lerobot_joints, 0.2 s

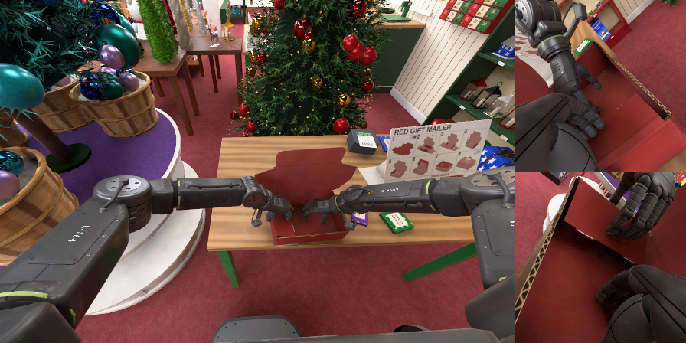R joints 78 48 -132 83 -20 18 83, 465 -235 14, 0 1 -100, 37 93 1, 52, tips 12 5 104, 18 70 105, 4 70 105, -11 73 102, -23 74 92. L joints 67 13 -104 81 77 -32 -15, 450 -95 65, 3 0 -100, -11 99 0, 53, tips 12 -7 105, 18 -73 105, 3 -71 105, -10 -72 102, -24 -73 92. Torso joints 801. Base. Head -3 49. Camera 127 -3 689, 66 -3 -75, -5 -100 0
{"right_j1.pos": 78.2, "right_j2.pos": 48.2, "right_j3.pos": -131.9, "right_j4.pos": 83.0, "right_j5.pos": -19.7, "right_j6.pos": 17.6, "right_j7.pos": 83.4, "right_grip.pos": 65, "right_thumb_x.pos": 12.4, "right_thumb_y.pos": 5.2, "right_thumb_z.pos": 104.1, "right_index_x.pos": 17.7, "right_index_y.pos": 69.5, "right_index_z.pos": 105.1, "right_middle_x.pos": 3.7, "right_middle_y.pos": 70.2, "right_middle_z.pos": 104.7, "right_ring_x.pos": -10.5, "right_ring_y.pos": 72.7, "right_ring_z.pos": 102.0, "right_little_x.pos": -22.9, "right_little_y.pos": 73.9, "right_little_z.pos": 91.9, "left_j1.pos": 67.1, "left_j2.pos": 13.1, "left_j3.pos": -103.8, "left_j4.pos": 80.9, "left_j5.pos": 77.2, "left_j6.pos": -32.2, "left_j7.pos": -14.9, "left_grip.pos": 65, "left_thumb_x.pos": 12.5, "left_thumb_y.pos": -7.1, "left_thumb_z.pos": 104.6, "left_index_x.pos": 17.8, "left_index_y.pos": -73.4, "left_index_z.pos": 105.2, "left_middle_x.pos": 3.1, "left_middle_y.pos": -71.5, "left_middle_z.pos": 105.1, "left_ring_x.pos": -10.3, "left_ring_y.pos": -71.7, "left_ring_z.pos": 102.1, "left_little_x.pos": -23.6, "left_little_y.pos": -73.5, "left_little_z.pos": 91.9, "t1.pos": 801.4, "forward.pos": 0.0, "left.pos": 0.0, "turn_left.pos": 0.0, "pan.pos": -2.8, "tilt.pos": 48.7}

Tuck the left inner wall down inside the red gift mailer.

{"right_j1.pos": 75.2, "right_j2.pos": 48.1, "right_j3.pos": -129.5, "right_j4.pos": 80.9, "right_j5.pos": -19.2, "right_j6.pos": 18.5, "right_j7.pos": 81.4, "right_grip.pos": 64, "right_thumb_x.pos": 13.0, "right_thumb_y.pos": 7.4, "right_thumb_z.pos": 104.6, "right_index_x.pos": 17.7, "right_index_y.pos": 70.7, "right_index_z.pos": 105.9, "right_middle_x.pos": 3.5, "right_middle_y.pos": 70.6, "right_middle_z.pos": 104.6, "right_ring_x.pos": -10.6, "right_ring_y.pos": 72.4, "right_ring_z.pos": 101.7, "right_little_x.pos": -22.8, "right_little_y.pos": 73.2, "right_little_z.pos": 92.0, "left_j1.pos": 65.1, "left_j2.pos": 12.0, "left_j3.pos": -104.0, "left_j4.pos": 77.6, "left_j5.pos": 78.0, "left_j6.pos": -31.0, "left_j7.pos": -17.6, "left_grip.pos": 65, "left_thumb_x.pos": 12.3, "left_thumb_y.pos": -7.1, "left_thumb_z.pos": 104.6, "left_index_x.pos": 17.8, "left_index_y.pos": -71.7, "left_index_z.pos": 105.2, "left_middle_x.pos": 2.8, "left_middle_y.pos": -71.4, "left_middle_z.pos": 105.7, "left_ring_x.pos": -10.3, "left_ring_y.pos": -71.9, "left_ring_z.pos": 102.1, "left_little_x.pos": -23.5, "left_little_y.pos": -73.5, "left_little_z.pos": 91.9, "t1.pos": 800.3, "forward.pos": 0.0, "left.pos": 0.0, "turn_left.pos": 0.0, "pan.pos": -2.8, "tilt.pos": 48.7}
